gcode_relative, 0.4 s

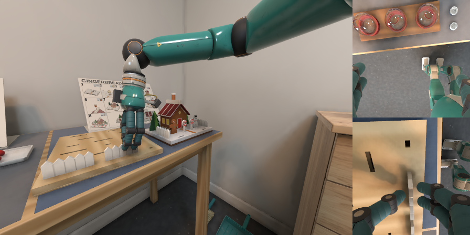R 486 -113 49, -8 18 -98, -99 -9 6, 16, tips 0 -17 146, 12 16 146, -12 16 146. L 355 323 296, 0 0 -100, 0 -100 0, 126, tips 0 75 145, 12 -74 147, -12 -74 147. Base. Head -34 10. Camera 168 -52 171, 81 -55 -18, -56 -83 0

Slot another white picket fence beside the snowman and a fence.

T1 G91 G1 X0.4 Y0.0 Z-2.7 A0.0 B0.0 C0.0 S9.6
T1 M100 (thumb) 0.0 5.0 0.0
T1 M100 (index) 0.0 -5.1 0.0
T1 M100 (middle) 0.0 -4.9 0.0
